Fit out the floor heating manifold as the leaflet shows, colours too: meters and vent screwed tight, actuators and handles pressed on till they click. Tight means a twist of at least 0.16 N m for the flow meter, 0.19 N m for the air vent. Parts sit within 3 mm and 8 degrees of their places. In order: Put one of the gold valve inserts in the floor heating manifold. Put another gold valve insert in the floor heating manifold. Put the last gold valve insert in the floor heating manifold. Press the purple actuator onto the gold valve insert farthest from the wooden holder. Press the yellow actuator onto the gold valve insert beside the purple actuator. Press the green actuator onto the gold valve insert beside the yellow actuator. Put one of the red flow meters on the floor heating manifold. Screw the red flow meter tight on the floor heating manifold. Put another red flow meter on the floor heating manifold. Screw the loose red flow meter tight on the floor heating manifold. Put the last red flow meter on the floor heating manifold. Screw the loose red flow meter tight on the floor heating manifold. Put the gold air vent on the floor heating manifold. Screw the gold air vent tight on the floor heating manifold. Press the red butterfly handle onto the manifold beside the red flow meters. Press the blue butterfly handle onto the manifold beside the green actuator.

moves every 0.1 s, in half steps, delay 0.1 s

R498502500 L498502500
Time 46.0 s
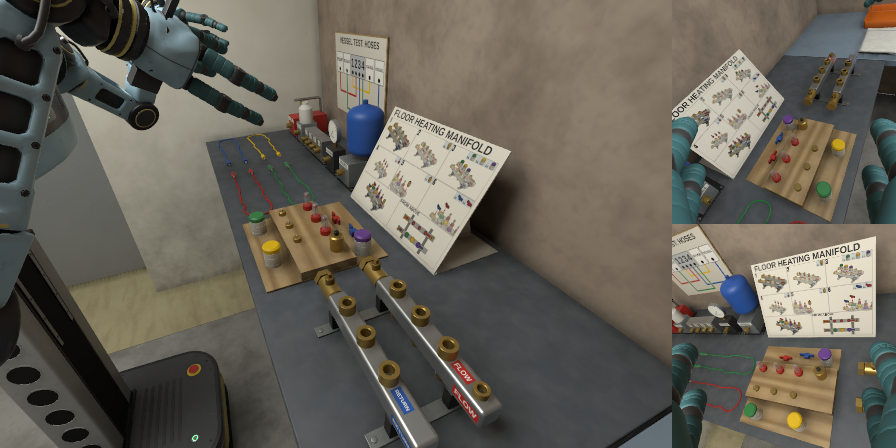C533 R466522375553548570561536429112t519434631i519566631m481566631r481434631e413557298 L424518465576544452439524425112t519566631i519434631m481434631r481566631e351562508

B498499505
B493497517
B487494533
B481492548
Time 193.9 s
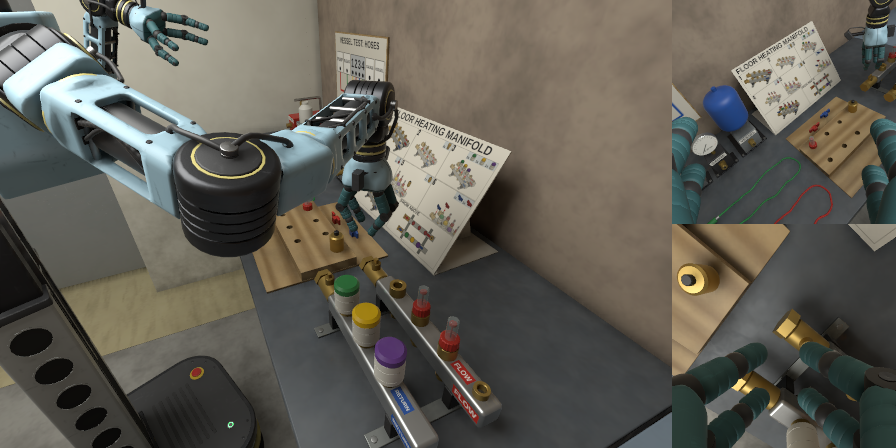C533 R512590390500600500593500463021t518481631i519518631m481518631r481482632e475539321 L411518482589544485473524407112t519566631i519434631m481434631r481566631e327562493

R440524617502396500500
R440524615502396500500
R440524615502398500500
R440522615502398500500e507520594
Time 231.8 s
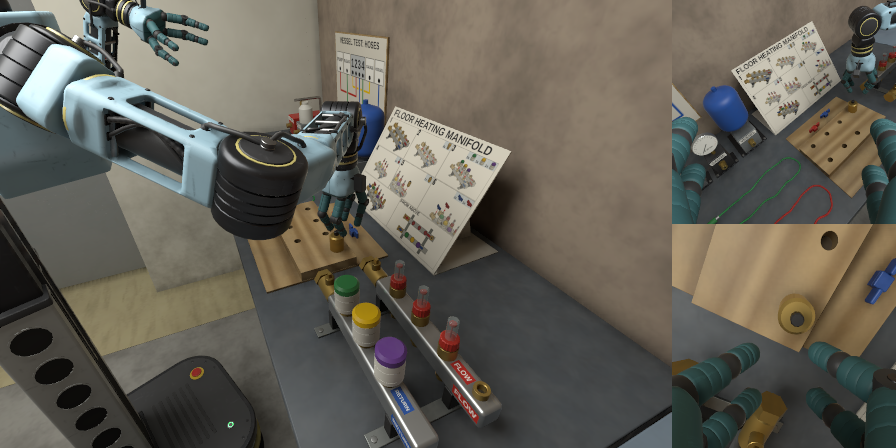C533 R502601407500600500557500582032t518476631i519524631m481524631r481476631e479543334 L411518482589544485473524407112t519566631i519434631m481434631r481566631e327562493

R480514531500436500500
R487508517500462500500
R492504506
hold
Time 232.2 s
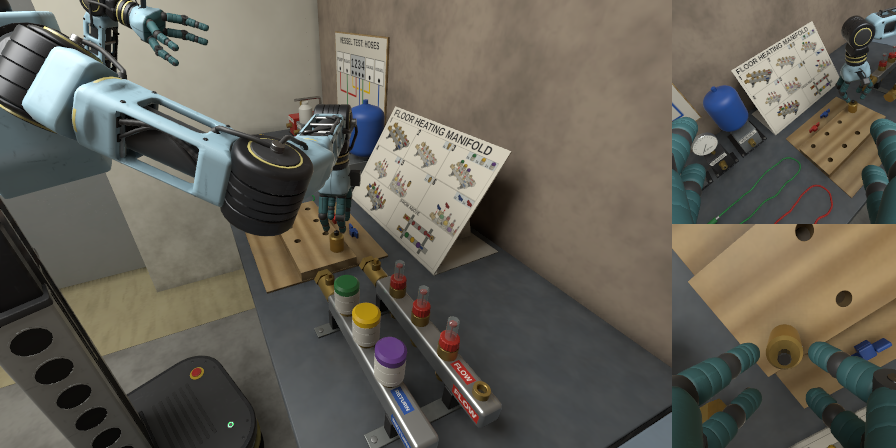C533 R498604413500600500518500598032t518476631i519524631m481524631r481476631e480545339 L411518482589544485473524407112t519566631i519434631m481434631r481566631e327562493

hold
hold
R500516498502500498500
R500532498
R498546498
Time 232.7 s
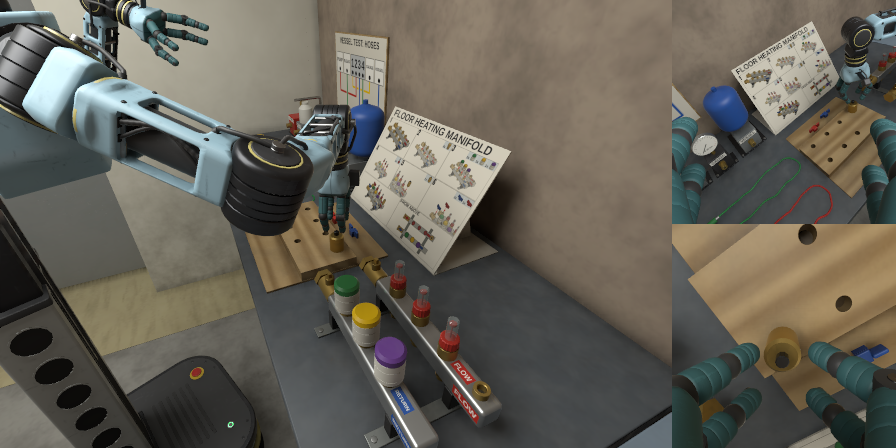C533 R498604413500600500515500599032t518476631i519524631m481524631r481476631e480545339 L411518482589544485473524407112t519566631i519434631m481434631r481566631e327562493

R498550498
R498548498
R498542498
R500528498
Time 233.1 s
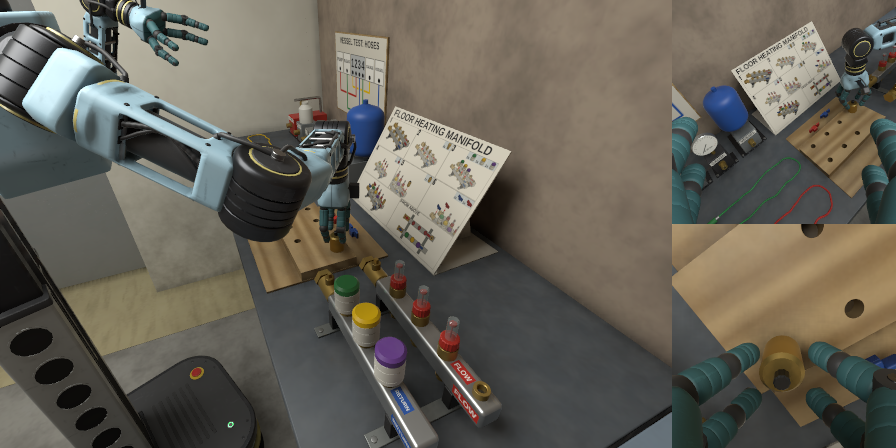C533 R498612413500600501515499599032t518476631i519524631m481524631r481476631e479548339 L411518482589544485473524407112t519566631i519434631m481434631r481566631e327562493

hold
hold
hold
hold
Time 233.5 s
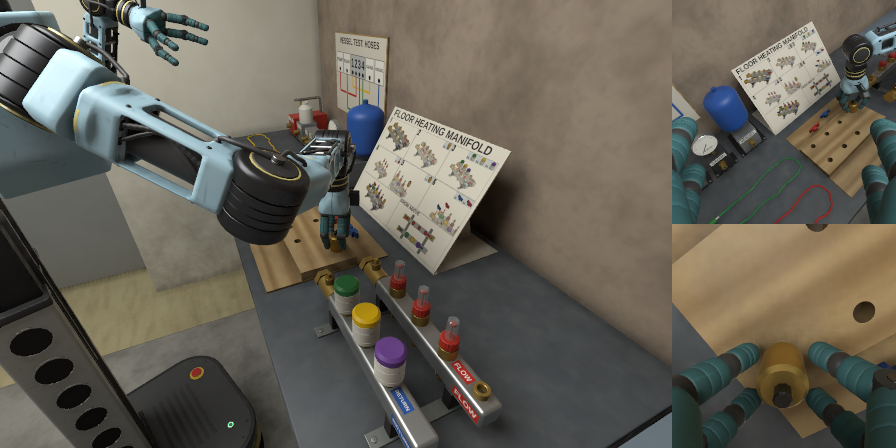C533 R498616413500600501515499599032t518476631i519524631m481524631r481476631e478549340 L411518482589544485473524407112t519566631i519434631m481434631r481566631e327562493

R498502498t500506500i500494500m500495500r500506500
R498504498
Rt500506500i500494500m500495500r500506500
Rt500506500i500494500m500495500r500506500
Rt500506500i500494500m500495500r500506500
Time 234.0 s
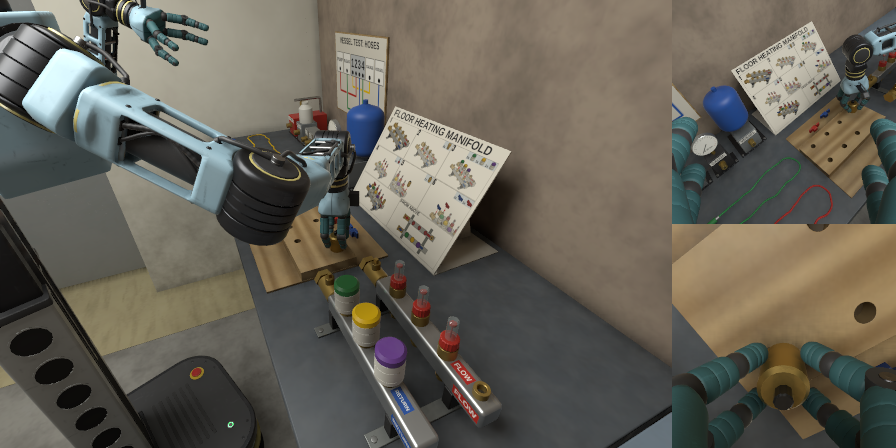C533 R498616413500600501515499599020t518482631i519518631m481519631r481482631e478549340 L411518482589544485473524407112t519566631i519434631m481434631r481566631e327562493

Rt500506500i500494500m500495500r500506500
Rt500500499i500494500m500495500r500506500
Rt500505498i500493498m500494498r500507498
Rt500513494i500482491m500482492r500518491
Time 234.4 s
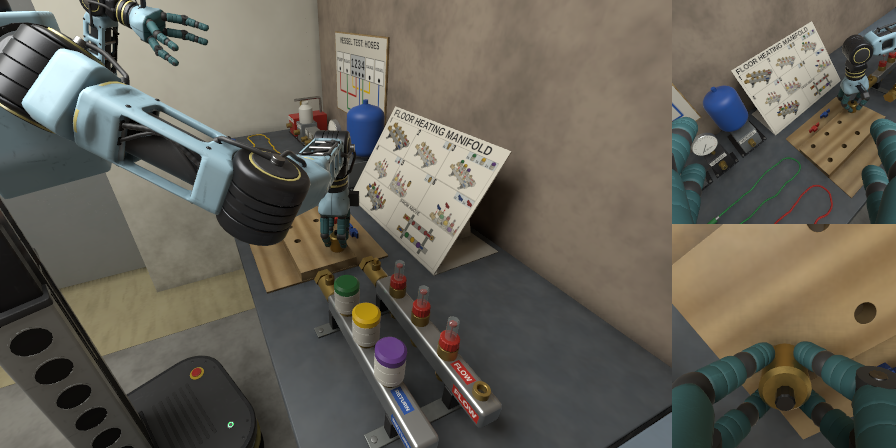C533 R498616413500600501515499599012t518486631i519514632m481515632r481485632e478549340 L411518482589544485473524407112t519566631i519434631m481434631r481566631e327562493

R500498500t500516493i500478488m500477489r500523488
R498480500m500478489e506486498
R498456500
R498432498
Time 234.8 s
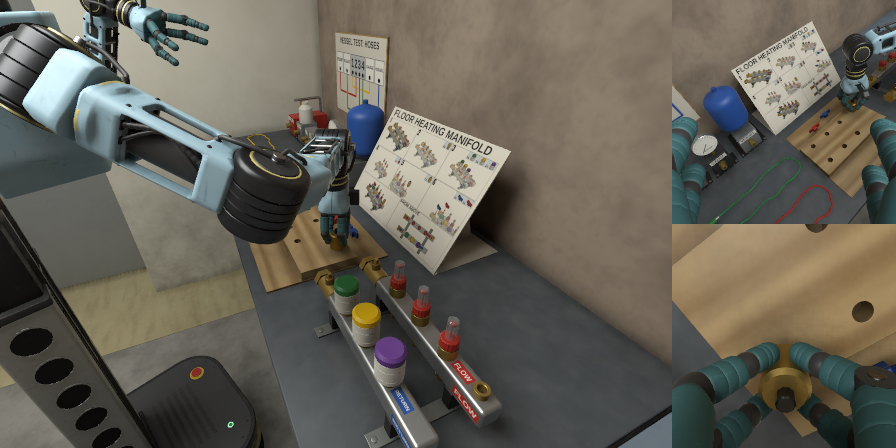C533 R498614413500600501515499599005t519490630i519511630m481513630r481488631e478549340 L411518482589544485473524407112t519566631i519434631m481434631r481566631e327562493

R498414496i500481490
R500394498t499514493i500478488m500477488r500523487
R502382492500498500500t499516492i500475486m500475486r500526485
R512384471498488500500t499518491i500472483m500472484r500529483
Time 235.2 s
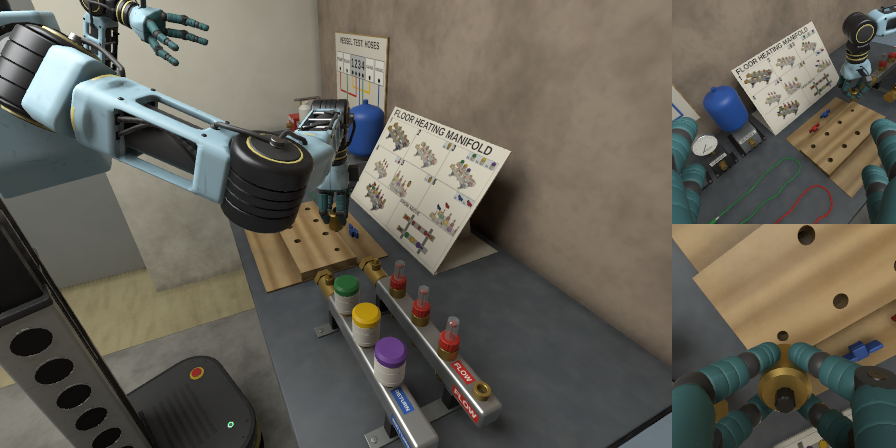C533 R498598413501600501515499599004t519490629i519511630m481513630r481488630e480544338 L411518482589544485473524407112t519566631i519434631m481434631r481566631e327562493

R523398447498478500500r500528483
R540430418498464500500t499515492
R549462395500454502500
R556484381500448502500
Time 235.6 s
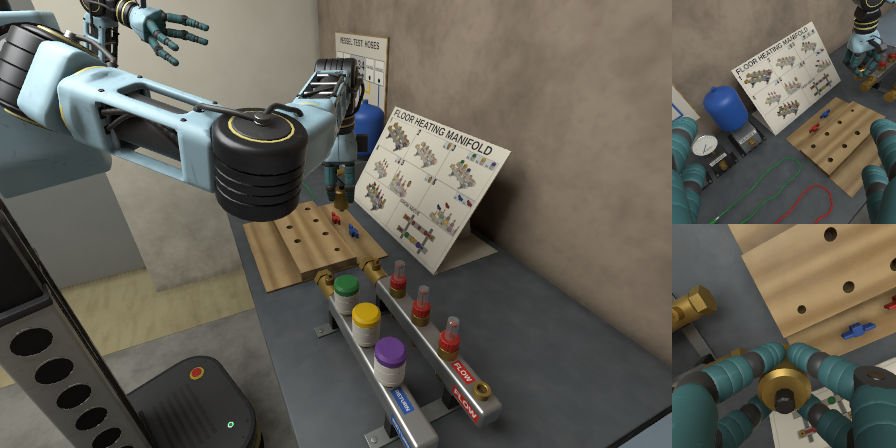C533 R503582403501600501500499600000t520494628i519510630m481512630r481488630e481536332 L411518482589543485473524407112t519566631i519434631m481434631r481566631e327562493

R558492379498448500500
R560494379498448498500
R558494379498448498500
R558496379500446500500
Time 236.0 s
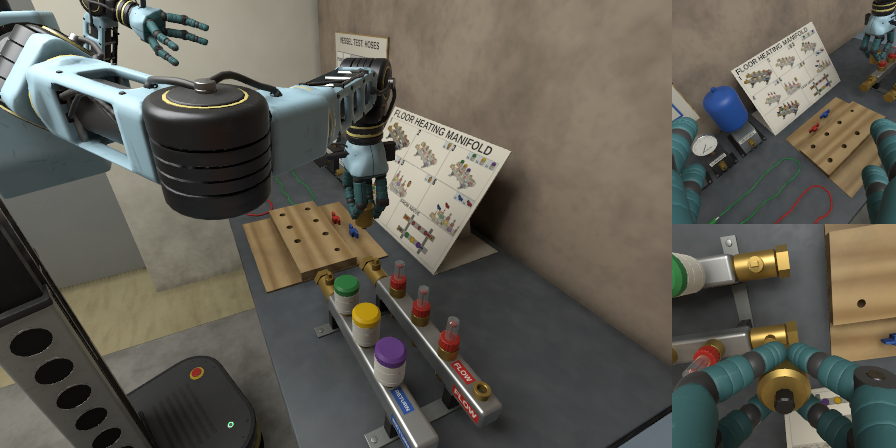C533 R513581382500600501469499595000t520494628i519510630m481512630r481488630e475526317 L411518482589543485473524407112t519566631i519434631m481434631r481566631e327562493

R558494379500446500500
R558494379500446500500
R558494379498448498500
R558496381498448498500
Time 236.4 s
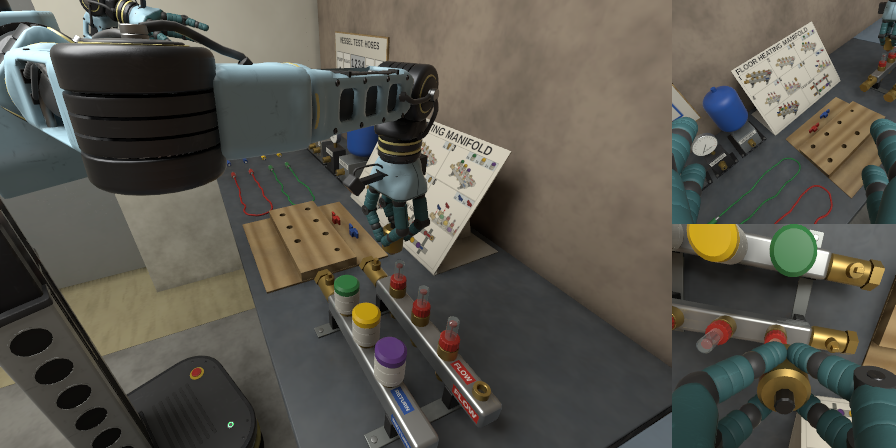C533 R523580361500600502440499580000t520494628i519510630m481512630r481488630e469517308 L411518482589543485473524407112t519566631i519434631m481434631r481566631e327562493

R558496381498446498500
R558496381500446498500
R558496379500446498500
R558496379498446498500
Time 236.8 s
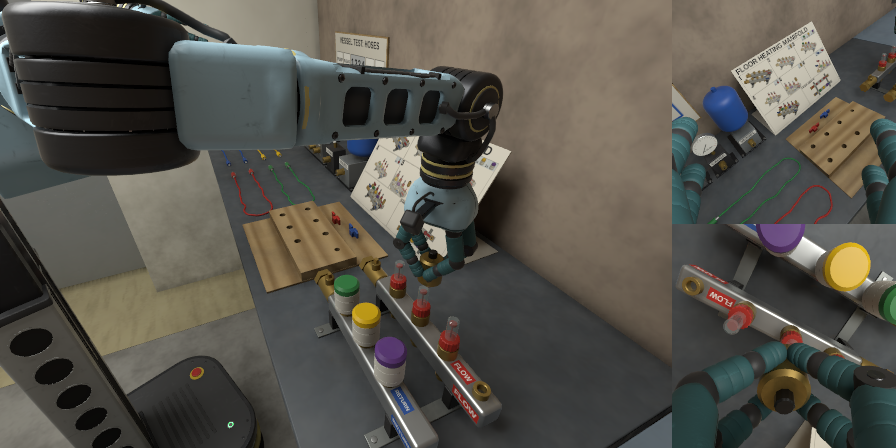C533 R534579340500600502418499557000t520494628i519510630m481512630r481488630e467512306 L411518482589544485473524407112t519566631i519434631m481434631r481566631e327562493

R556500383498448498500
R549516397498454498500
R541538414498462498500
R527564444498474498500
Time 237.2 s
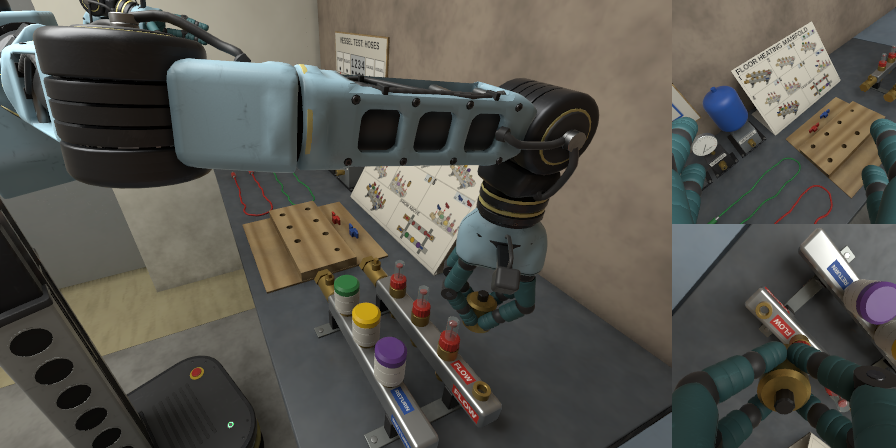C533 R544580320500600502405499531000t520494628i519510630m481512630r481488630e468515307 L411518482589544485473524407112t519566631i519434631m481434631r481566631e327562493

R512580471498486498500
R503580490498494498500
R498570498
R498546502
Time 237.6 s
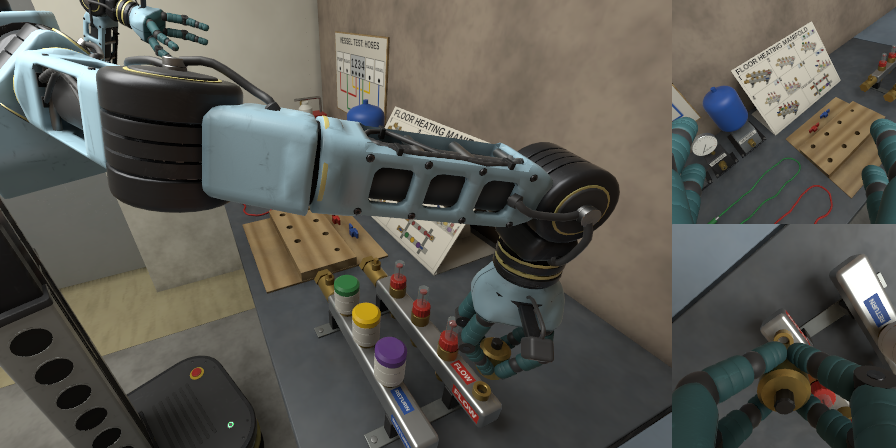C533 R546593315500600501402500522000t520494628i519510630m481512630r481488630e471521311 L412518482589544485473524407112t519566631i519434631m481434631r481566631e327562493

hold
hold
hold
hold
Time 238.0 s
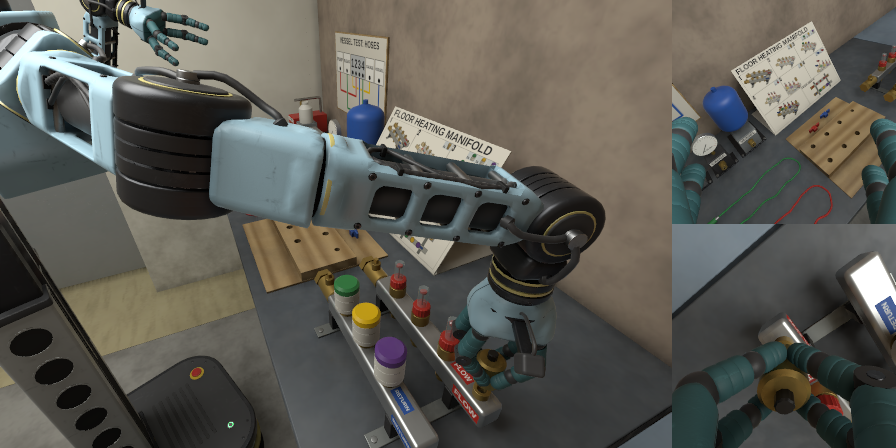C533 R546597315501600501402500522000t520494628i519510630m481512630r481488630e472524312 L412518482589544485473524407112t519566631i519434631m481434631r481566631e327562493

hold
R498510500
R498520502498500500500
R498526502
R498524500
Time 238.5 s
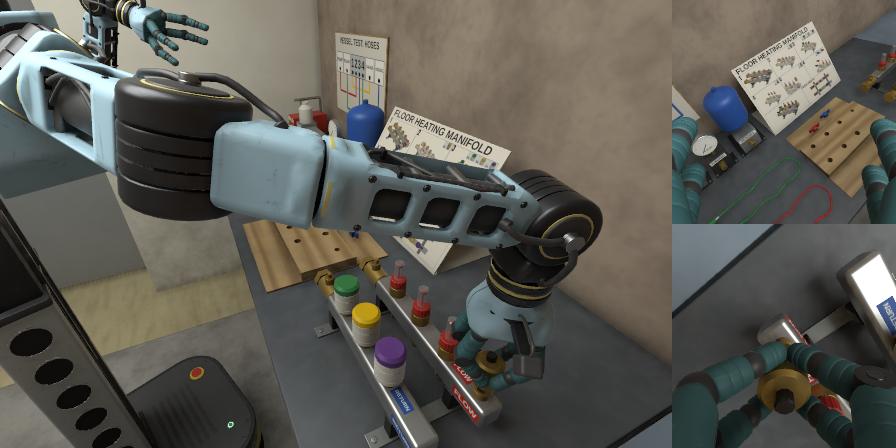C533 R546598315500600501402500522000t520494628i519510630m481512630r481488630e472524312 L411518482589544485473524407112t519566631i519434631m481434631r481566631e327562493

R498516500
hold
hold
hold
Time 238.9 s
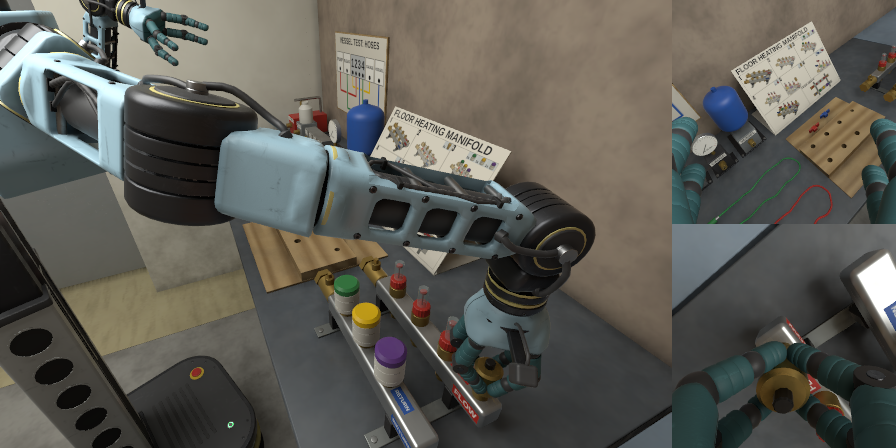C533 R546601315501600500402501522000t520494628i519509630m481511630r481488630e473526313 L411518482589544485473524407112t519566631i519434631m481434631r481566631e327562493

R498506502498546500500
R498506502498590502500
R498506500500622502500
R498506500500634500500
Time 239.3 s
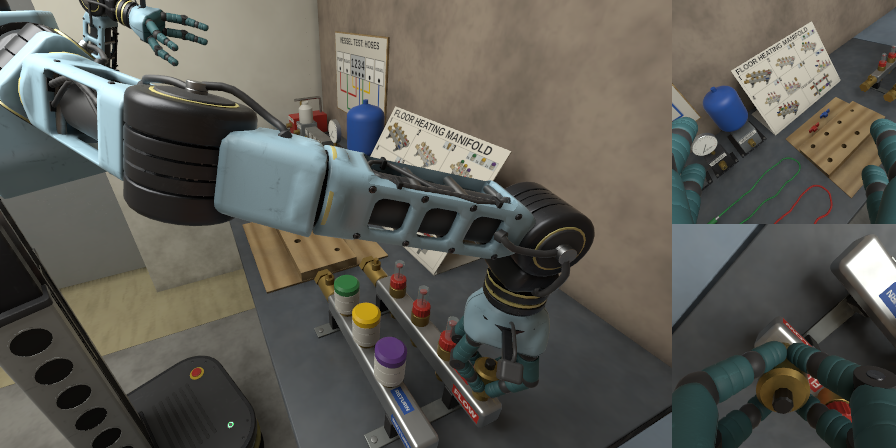C533 R546601315501600500410501543000t520494628i519509630m481511630r481488630e473526313 L411518482589543485473524407112t519566631i519434631m481434631r481566631e327562493

R498506500498636500500
R498506500498636502500
R498506500500636502500
R498506500500638502500
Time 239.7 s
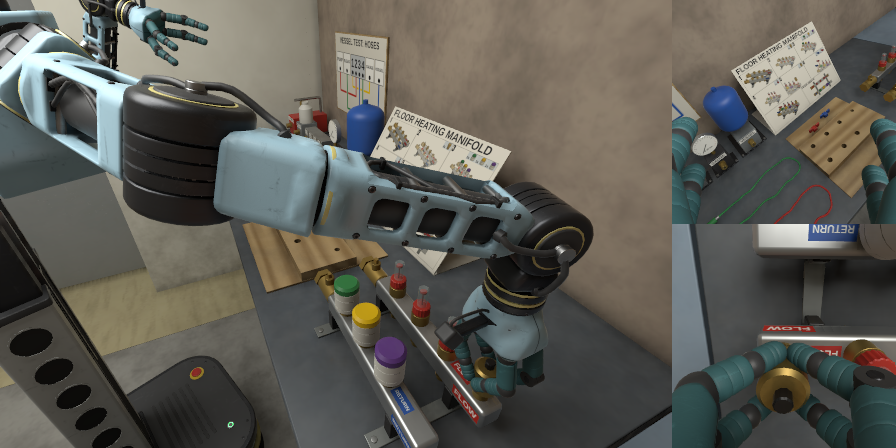C533 R546601315501600500468500595000t520494628i519509630m481511630r481488630e473526313 L411518482589543485473524407112t519566631i519434631m481434631r481566631e327562493

R498506500500638502500
R498506500500638502500
R498506500500636502500
R498506500500636502500
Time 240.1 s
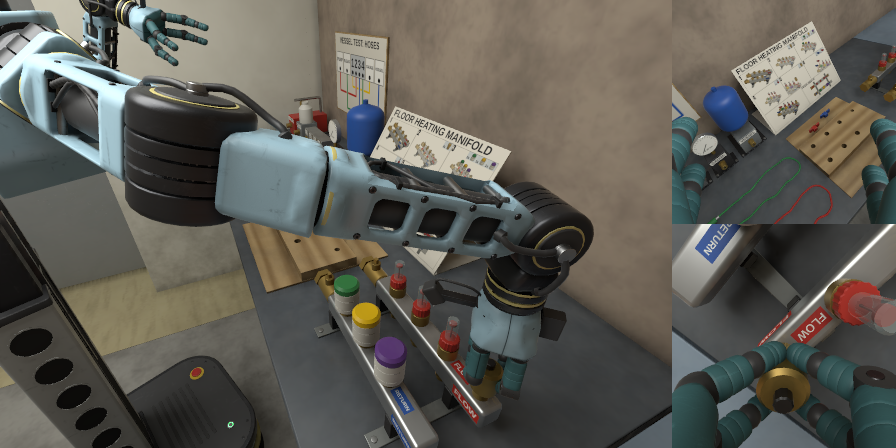C533 R546601315501600500548500588000t520494628i519509630m481511630r481488630e473526313 L411518482589543485473524407112t519566631i519434631m481434631r481566631e327562493

R498506500500636502500
R498506500500638500500
R496506500500638500500
R496506500502636500500
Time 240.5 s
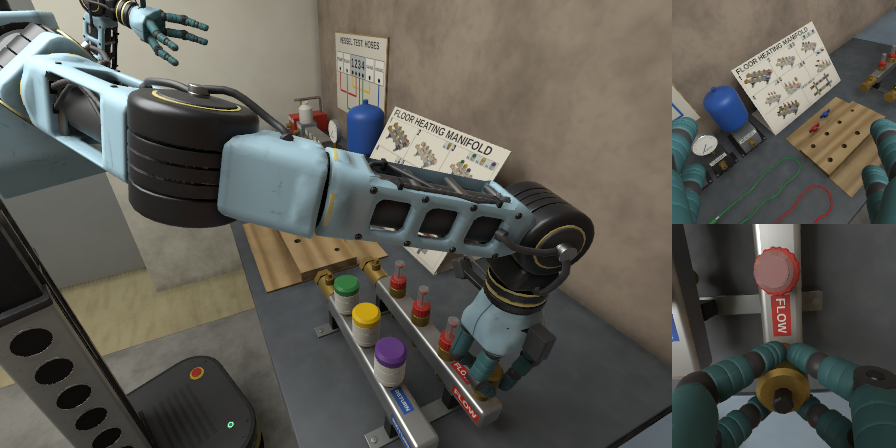C533 R547601315501600499597500526000t520494628i519509630m481511630r481488630e473526313 L411518482589544485473524407112t519566631i519434631m481434631r481566631e327562493

R496506500502636500500
R496506500502636500500e504496500
R496506500502638500500
R496506500502638500500
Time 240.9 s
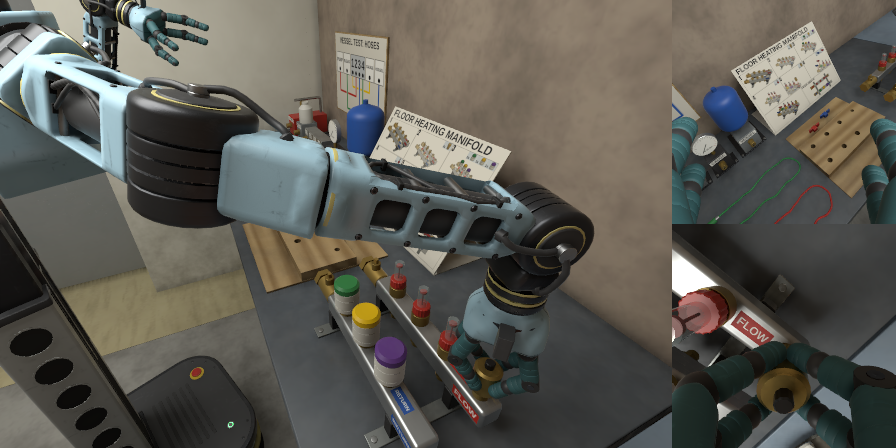C533 R547601315501600499585499447000t520494628i519510630m481511630r481488630e473526313 L411518482589544485473524407112t519566631i519434631m481434631r481566631e327562493

R496506500502636500500
R496506500500636500500
R496506500500636500500
R496506500500636500500
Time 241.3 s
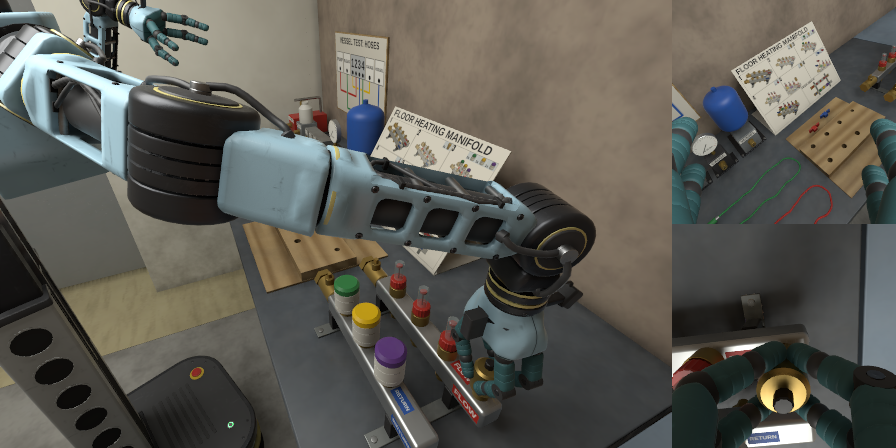C533 R547601315500600500519500402000t520494628i519510630m481511630r481488630e473526313 L411518482589544485473524407112t519566631i519434631m481434631r481566631e327562493

R496506500500638500500
R496506500500638500500
R496506502500636498500
R496506502500628498500
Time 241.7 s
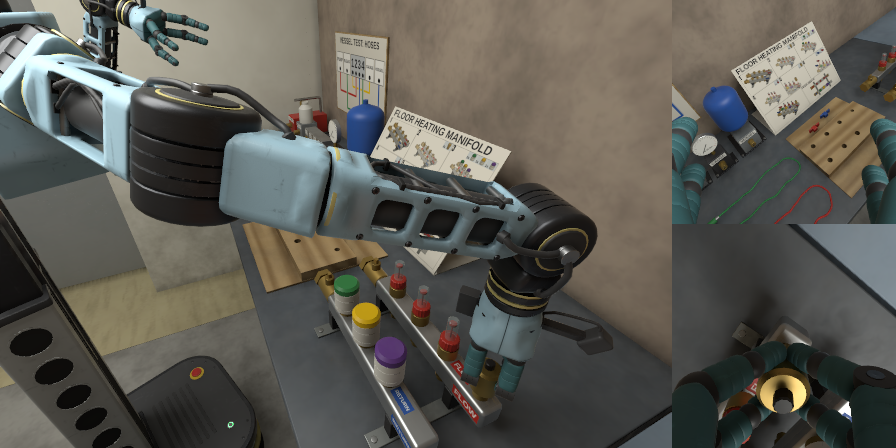C533 R547601315500600500441500419000t520494628i519509630m481511630r481488630e473526314 L411518482589544485473524407112t519566631i519434631m481434631r481566631e327562493

R498506502500592500500
hold
hold
hold
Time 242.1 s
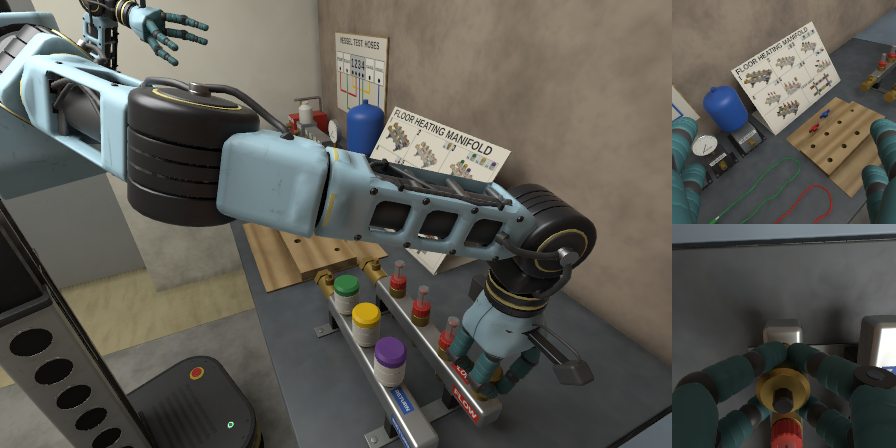C533 R546601315500600501406500465000t520494628i519509630m481511630r481488630e473526313 L411518482589544485473524407112t519566631i519434631m481434631r481566631e327562493

hold
R498506500498498500500t499513493i500475485m500474485r500528484
R498506500498494500500t499507496i500482490m500482490r500520489
R498506500498492500500t498494501i500499498m500497498r500504497
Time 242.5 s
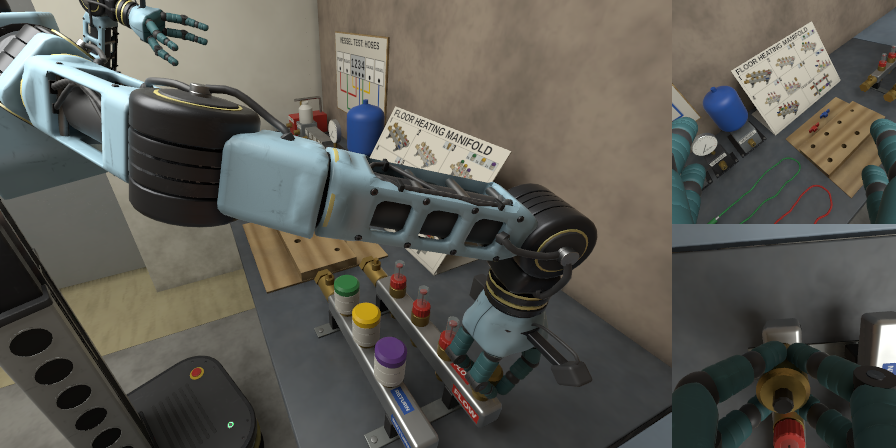C533 R546601315500600500406500466000t521494628i519509630m481511630r481488630e473526314 L411518482589544485473524407112t519566631i519434631m481434631r481566631e327562493

R498506502500484500500t498485503i500510501m500509501r500492501
R498506502500448500500t498484503i500513502m500511502r500491501
R498504502500406500500t499485503i500513502m500512502r500491502
R498502500500378498500t499494501i500509501m500506501r500494501
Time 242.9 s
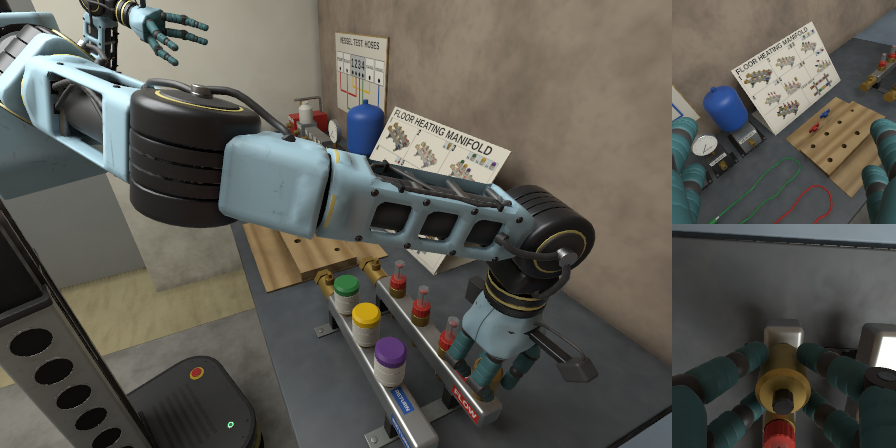C533 R546602315500600500414500449022t519480631i519519631m481519631r481481631e473526314 L411518482589544485473524407112t519566631i519434631m481434631r481566631e327562493

R498498498500366498500t499500500i500502500m500502500r500498500
R498498498500364500500t500502500i500499500m500499500
R498500500500364500500r500501500
R498502500502364500500t500501500
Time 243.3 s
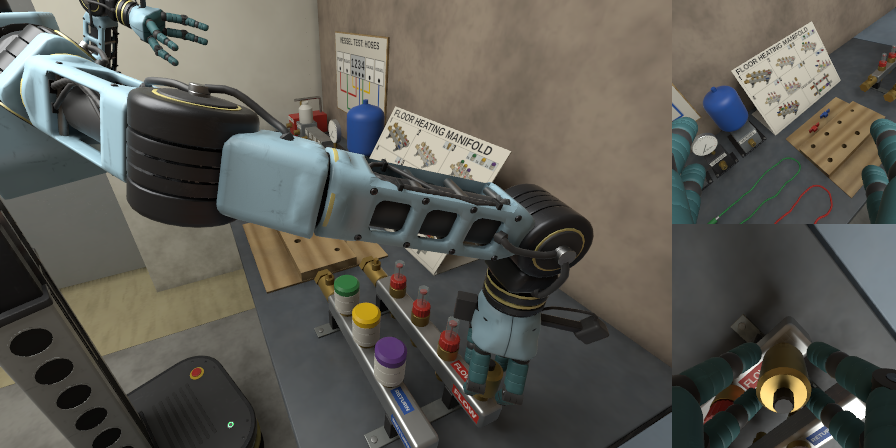C533 R546602315500600500477500403029t519478631i519523631m481522631r481478631e473526313 L411518482589544485473524407112t519566631i519434631m481434631r481566631e327562493

R498502500502364500500
R498500500500364500500
R498500500500364500500
R498500500500362500500
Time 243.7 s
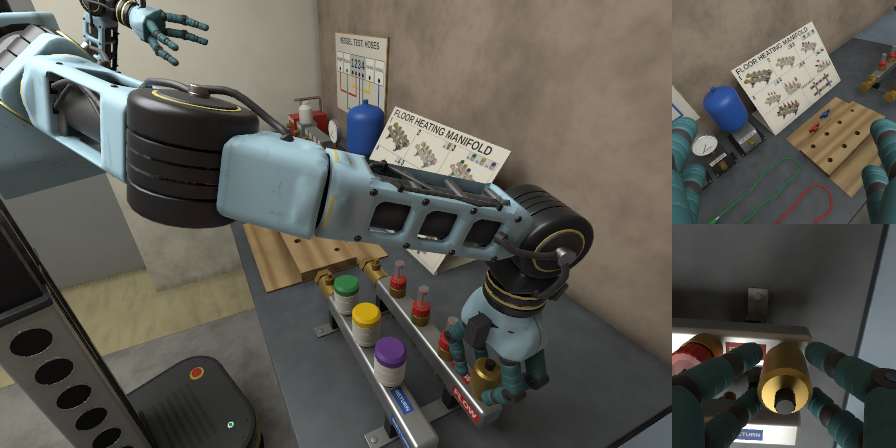C533 R546602315500600500555500417027t518478631i519522631m481521631r481478631e473526313 L411518482589544485473524407112t519566631i519434631m481434631r481566631e327562493

R498500500500364500500
R500500500500364500500
R500500500500364500500e502496502
R498502498500362500500
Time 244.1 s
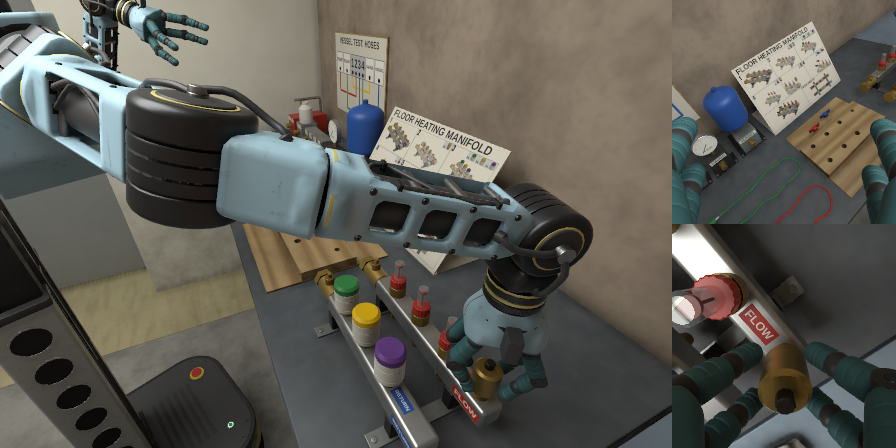C533 R546602315500600500599500484027t518478631i519522631m481521631r481478631e473526313 L411518482589544485473524407112t519566631i519434631m481434631r481566631e327562493

R498500498502364500500
R498500498500364502500
R498500500500364500500
R498502500500362500500
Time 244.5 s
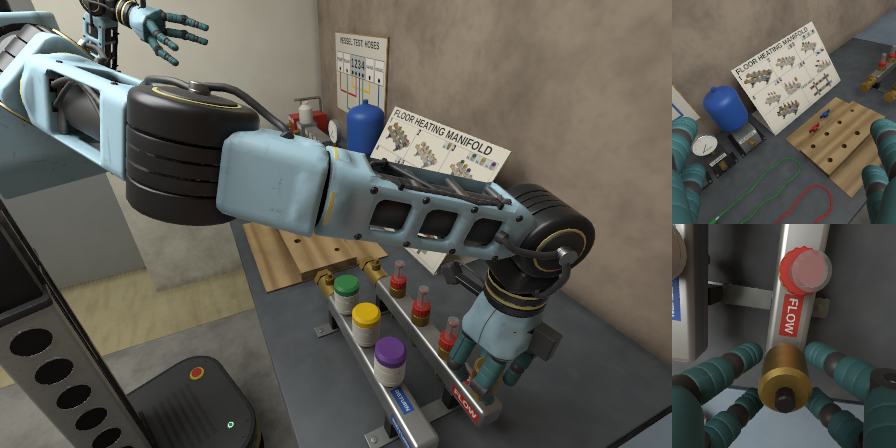C533 R546601315500600500578500562027t518478631i519522631m481521631r481478631e473526313 L411518482589544485473524407112t519566631i519434631m481434631r481566631e327562493

R498500500500362500500
R498500500500364500500
R498500500500364500500
R498502500500364500500
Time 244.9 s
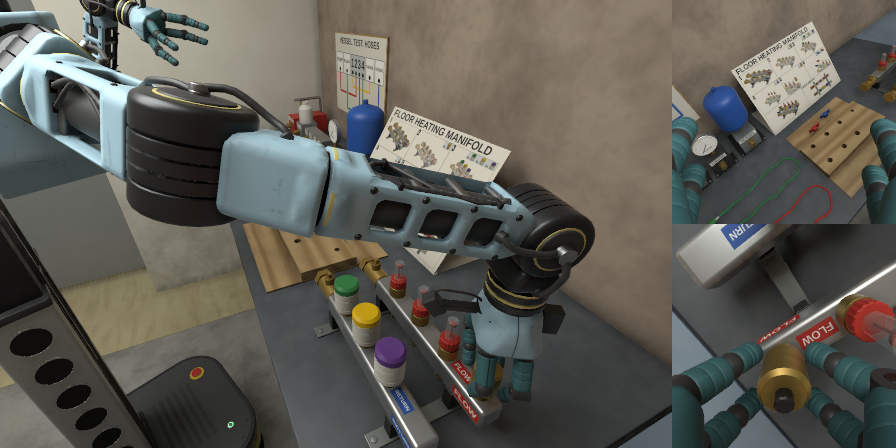C533 R546601315500600500507500600027t518478631i519522631m481521631r481478631e473526313 L411518482589544485473524407112t519566631i519434631m481434631r481566631e327562493

R498500500500364500500
R498500500500364500500
R498500500500364500500
R498500500500362500500
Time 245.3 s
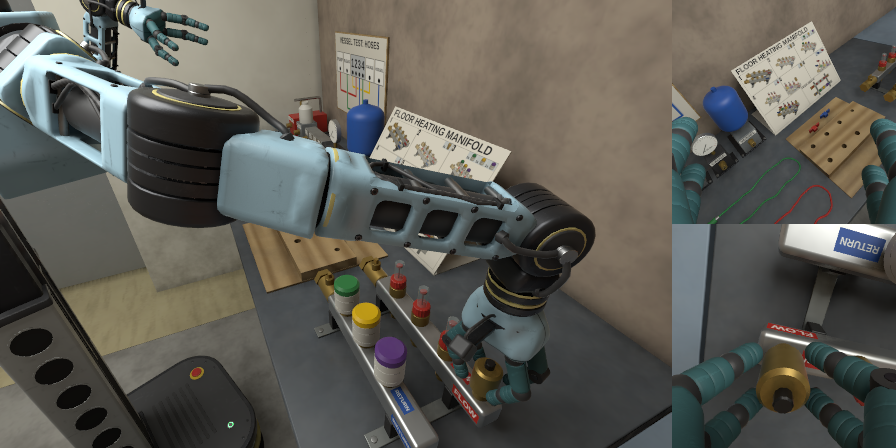C533 R546601315500600500432500573027t518478631i519522631m481521631r481478631e473526313 L411518482589544485473524407112t519566631i519434631m481434631r481566631e327562493

R498500500500370500500
R498500500500410500500
R498502500500454500500
hold
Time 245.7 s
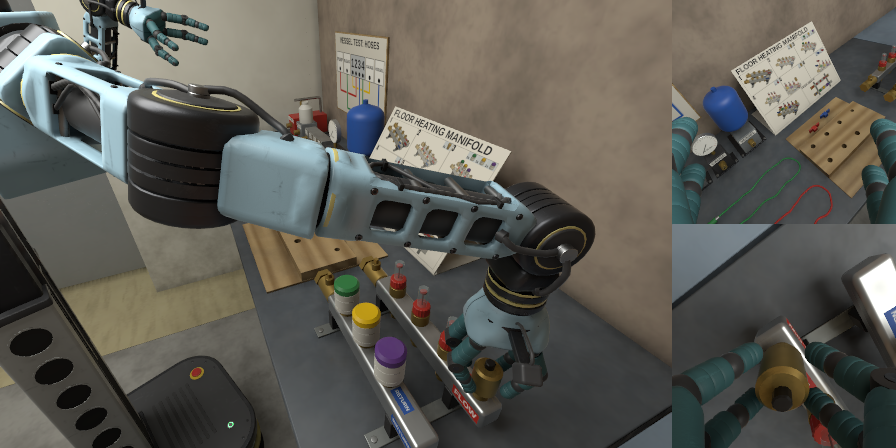C533 R546601315500600500401500514027t518478631i519522631m481521631r481478631e473526313 L411518482589544485473524407112t519566631i519434631m481434631r481566631e327562493

hold
R500500498
hold
hold
hold
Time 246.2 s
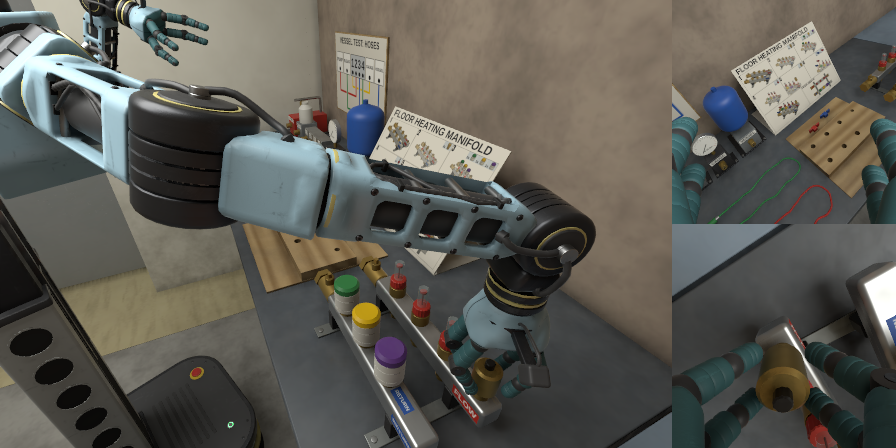C533 R546601315500600500401500511027t518478631i519522631m481521631r481478631e473526313 L411518482589544485473524407112t519566631i519434631m481434631r481566631e327562493

R498502500500502498500t500506500i500495500m500495500r500505500
R498502500500506498500
R498500500500508500500t500506500i500495500m500495500r500505500
R498500500500510500500t500506500i500495500m500495500r500506500
R498500500500510500500t500506500i500495500m500495500r500505500
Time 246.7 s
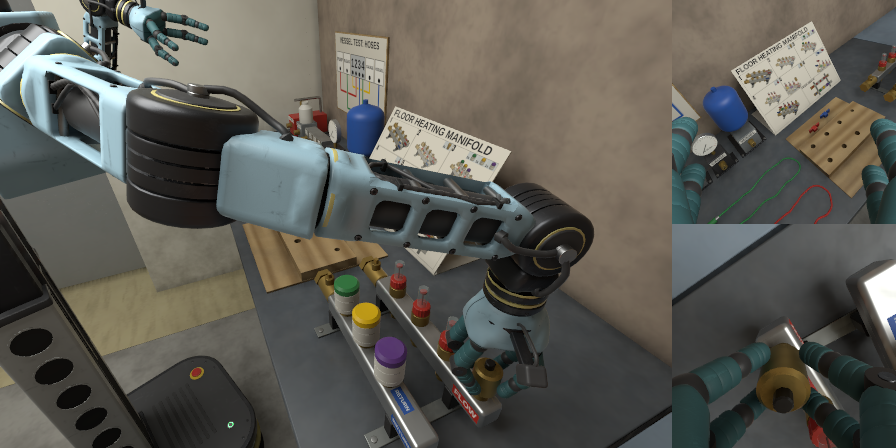C533 R546601315500600500401500513017t518484631i519517631m481517631r481483631e473526313 L411518482589544485473524407112t519566631i519434631m481434631r481566631e327562493

R498500500500510500500t500500499i500495500m500495500r500506500
R496500500500510500500t500503499i500498499m500498499r500502499
R498502500500518500500t500511495i500488494m500487494r500513494
R498502500500552500500t500518493i500479490m500478489r500522489
